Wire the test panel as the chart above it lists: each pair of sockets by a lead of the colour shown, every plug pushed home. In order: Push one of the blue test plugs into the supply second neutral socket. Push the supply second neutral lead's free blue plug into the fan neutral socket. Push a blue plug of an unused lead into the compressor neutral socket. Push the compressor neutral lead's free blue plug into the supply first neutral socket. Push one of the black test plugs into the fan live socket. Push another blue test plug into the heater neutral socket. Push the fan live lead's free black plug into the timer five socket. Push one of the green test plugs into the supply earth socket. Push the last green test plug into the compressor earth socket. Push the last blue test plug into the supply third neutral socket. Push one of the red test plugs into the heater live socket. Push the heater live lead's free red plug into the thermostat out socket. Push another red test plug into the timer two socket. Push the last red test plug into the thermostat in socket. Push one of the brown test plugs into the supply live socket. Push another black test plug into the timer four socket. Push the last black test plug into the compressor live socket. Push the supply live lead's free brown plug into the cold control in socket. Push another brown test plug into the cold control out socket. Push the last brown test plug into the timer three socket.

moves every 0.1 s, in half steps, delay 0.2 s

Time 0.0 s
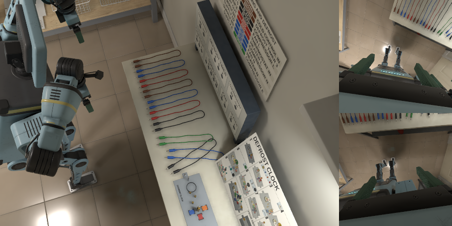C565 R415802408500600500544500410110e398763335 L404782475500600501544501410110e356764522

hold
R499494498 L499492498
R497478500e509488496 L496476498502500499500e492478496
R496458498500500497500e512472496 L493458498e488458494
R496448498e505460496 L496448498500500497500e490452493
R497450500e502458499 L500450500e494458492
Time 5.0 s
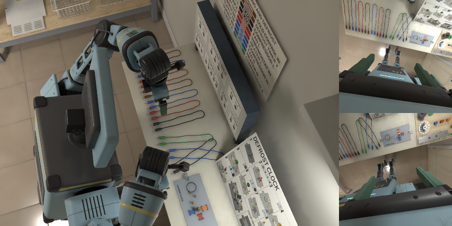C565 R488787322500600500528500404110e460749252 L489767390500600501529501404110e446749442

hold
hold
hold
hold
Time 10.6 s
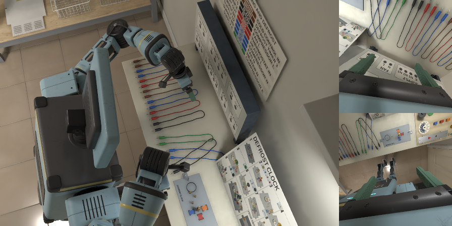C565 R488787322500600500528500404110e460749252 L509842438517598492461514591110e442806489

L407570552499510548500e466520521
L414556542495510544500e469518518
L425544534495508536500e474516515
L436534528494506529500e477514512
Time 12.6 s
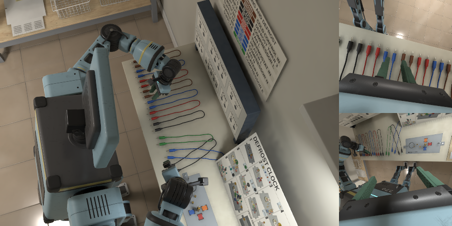C565 R504797328492585553542551425110e470773236 L472888454454588486470500596023e431823495

R552534516549492516500 L500506500
R540524513537496512500
R526516508523498508500
R511506504511498504500
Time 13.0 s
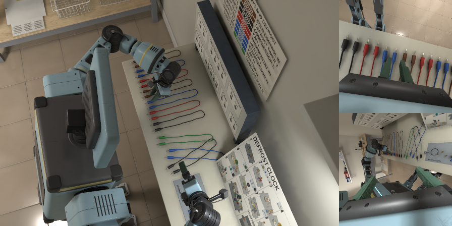C565 R515805331480559578538578451110e475787232 L472890454454587486470500596023e431824495

hold
hold
hold
hold
L496510498
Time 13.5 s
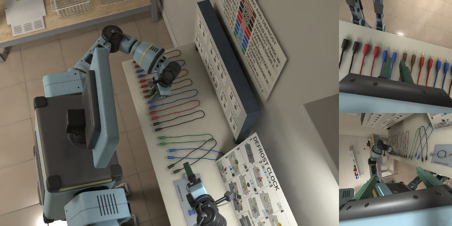C565 R516805332478555581537581455110e476788233 L472890455454588486470500596023e431824495

L490522497
L486532495
R500500500 L488536494
L492530496
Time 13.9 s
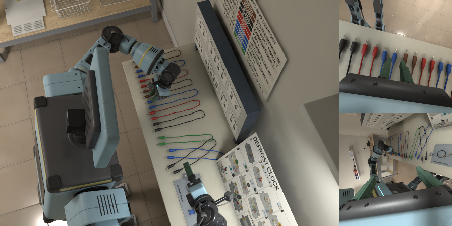C565 R516805332478555581537581455110e476788233 L471895454454588486471500596023e430826495

L496518498
L499508498
L500502500500502500500
hold
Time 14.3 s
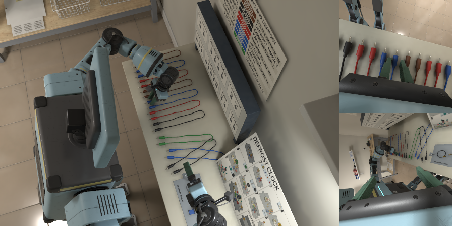C565 R516806332478555581537581455110e476788233 L469899453454588486471500596023e430828494

L500500500
hold
L500506500
L500510500
L500512500
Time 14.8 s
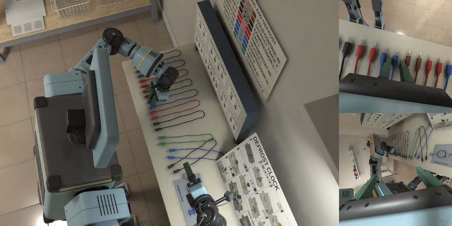C565 R516805332478555581537581455110e476788233 L470900453454588486471500596023e430828494

L500500500
hold
hold
hold
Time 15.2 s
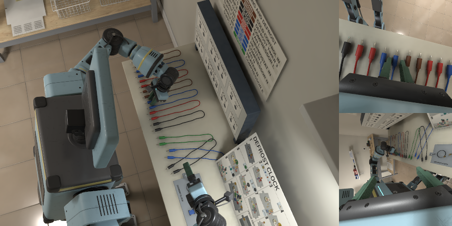C565 R516806332478555581537581455110e476788233 L470900453453587486471500596023e430828494

hold
hold
L498500501500500500477
hold
hold
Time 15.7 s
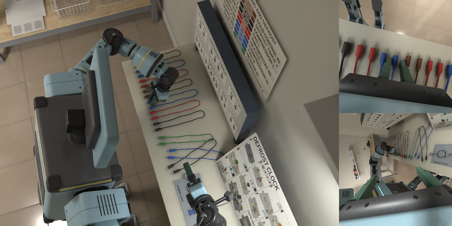C565 R516805332478555581537581455110e476788233 L469900453454588486471500596022e430828494

hold
hold
hold
L500488500
L503476500500496500500
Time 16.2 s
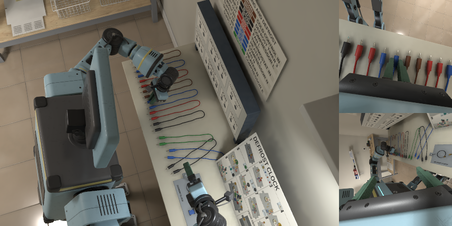C565 R516805332478555581537581455110e476788233 L469900453454588486471500596012e430828494

L510464500500484500500
L521460502498468501500
L537466502498448501500
L548474501500432500500
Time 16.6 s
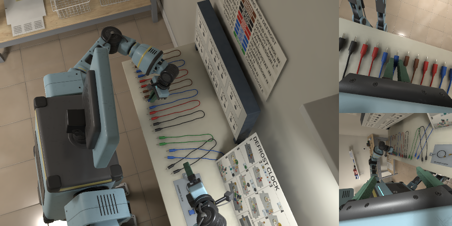C565 R516805332478555581537581455110e476788233 L472893453456587480460500591012e429826495

L552478503500426500500e488490507
L554478505500424500500e484488509
L554478505500424500500e482490509
L552478503497424500500e482492509
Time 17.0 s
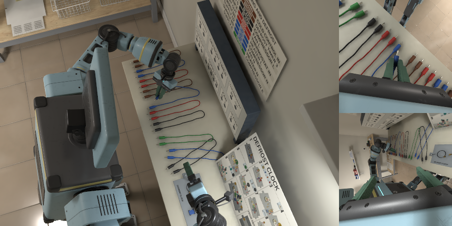C565 R516806332478555581537581455110e476788233 L483887454472587460418500557012e426824497

L554478505499422498500
L550482507500422500500
L550480507500424500500
L550478507500424500500
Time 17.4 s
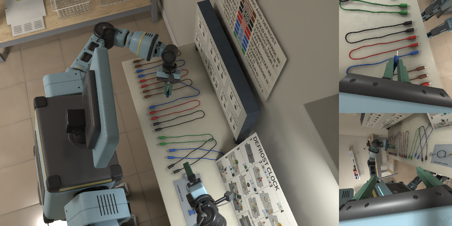C565 R516806332478555581537581455110e476788233 L495883456500587452400500501012e421822499

L550478510500422500500e485484506
L550478510500422500500e491482504
L549480508498424501500e497486502
L548480511498422501500e507486500
